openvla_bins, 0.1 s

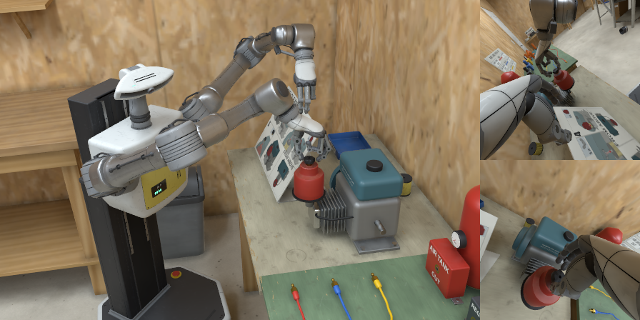R 211 -13 1537, 5 87 49, 99 0 -10, 38, tips 14 25 134, 26 83 135, 7 75 135, -11 44 71. L 209 -188 1729, 5 87 50, -5 -50 87, 65, tips 12 -10 134, 26 -91 135, 7 -92 135, -11 -44 72. Base. Camera 1045, -5 -86 -50

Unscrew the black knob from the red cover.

119 130 126 128 128 128 91 128 128 128 128 127 128 128 129 128 128 128 128 128 128 127 128 128 128 161 128 128 128 128 128 128 128 128 128 128 128 128 128 128 128
